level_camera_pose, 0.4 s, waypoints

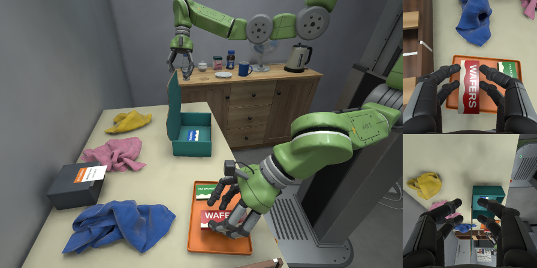R -89 244 793, -8 90 -42, 100 7 -4, 28, tips 18 -22 147, 18 22 147, -18 22 147, -18 -21 147. L 39 381 239, -59 80 -1, -2 0 100, 34, tips 18 25 146, 18 -25 146, -18 -28 147, -18 26 147. Base. Camera 1179, 0 57 82, 100 0 0
R478561448492590458600507496028t500500500i500500500m500500500r500500500 L510595310441580499498500600034t500500500i500500500m500500500r500500500 B500500500

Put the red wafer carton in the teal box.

Rt500500501 L510594310441580499498500600035m500506498r500495498
